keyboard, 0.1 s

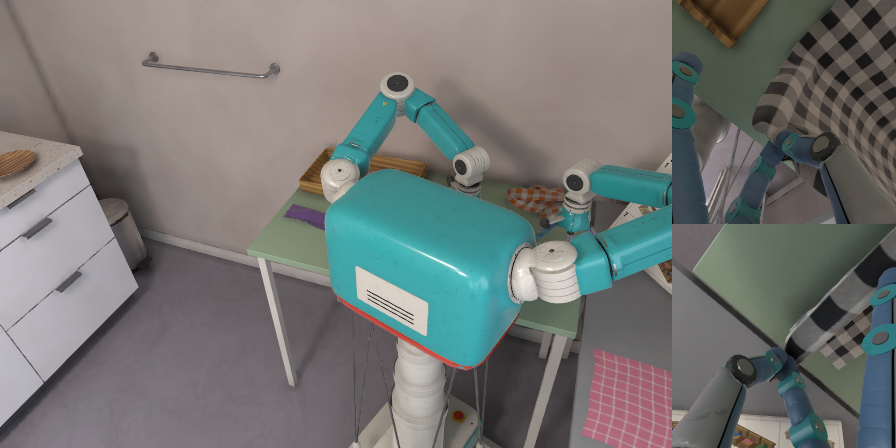R 517 921 995, 1 100 -1, 41 0 91, 0, tips 0 -6 125, 83 0 119, 0 0 126, -76 0 122. L 277 928 1101, -1 100 -1, 41 1 91, 0, tips 0 1 122, 75 0 122, 0 -7 123, -75 0 122. Base. Camera 1095, -6 62 78, 100 9 0

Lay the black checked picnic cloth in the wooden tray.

R> a2 f6 s5 L> a2 f7 s5
